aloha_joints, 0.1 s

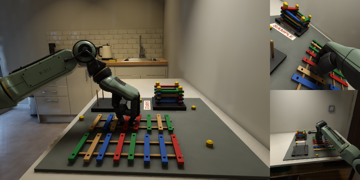R joints -25 8 106 -19 -82 30, 585 180 29, 0 0 -100, 99 -14 0, 3, tips 19 40 150, 21 71 150, 8 53 90, -13 48 80. Torso joints 690. Base. Camera 605 -366 284, 2 96 -26, 100 -3 -2
[-0.434, 0.136, 1.845, -0.335, -1.426, 0.529, 0.02, 0.019, 0.040, 0.150, 0.021, 0.071, 0.150, 0.008, 0.053, 0.090, -0.013, 0.048, 0.080, 0.690, 0.000, 0.000, 0.000]

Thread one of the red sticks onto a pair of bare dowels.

[-0.434, 0.137, 1.843, -0.337, -1.423, 0.529, 0.00, 0.020, 0.046, 0.148, 0.022, 0.068, 0.150, 0.008, 0.053, 0.089, -0.013, 0.048, 0.080, 0.690, 0.000, 0.000, 0.000]
